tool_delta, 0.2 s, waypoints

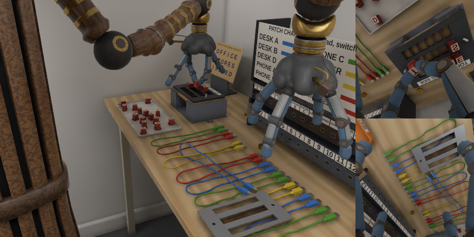R 259 333 647, 0 100 0, -69 0 73, 195, tips 0 -110 179, 109 0 179, 0 109 179, -109 0 179. L 76 396 1229, -1 100 0, -61 0 79, 13, tips 0 15 179, 141 0 162, 0 -17 179, -138 0 165. Camera 550, 0 42 91, 100 0 0

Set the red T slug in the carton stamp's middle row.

R500500500500500500500t500500500m500500500 L483505509500499524487t500498499i500500500m500503499r497500497
